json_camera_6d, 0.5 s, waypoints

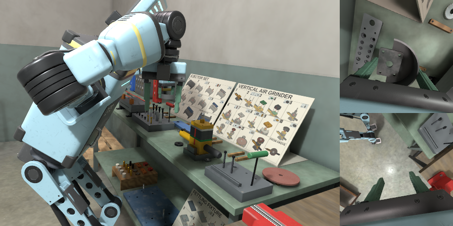R -21 -17 683, -7 97 23, 100 8 -2, 68. L -27 -121 1801, -7 97 25, -80 9 -59, 96. Base. Camera 407, 7 -97 -24
{"right": {"position": [-0.021, -0.017, 0.683], "rotation": [0.038, -0.230, 0.972, 0.997, 0.080, -0.020], "gripper": 0.068}, "left": {"position": [-0.027, -0.121, 1.801], "rotation": [0.597, 0.237, -0.766, -0.799, 0.094, -0.594], "gripper": 0.096}, "base": [0.000, 0.000, 0.000]}

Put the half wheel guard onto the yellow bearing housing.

{"right": {"position": [-0.021, -0.016, 0.683], "rotation": [0.038, -0.230, 0.972, 0.997, 0.080, -0.020], "gripper": 0.068}, "left": {"position": [-0.017, -0.195, 1.765], "rotation": [0.597, 0.237, -0.766, -0.799, 0.092, -0.594], "gripper": 0.086}, "base": [0.000, 0.000, 0.000]}
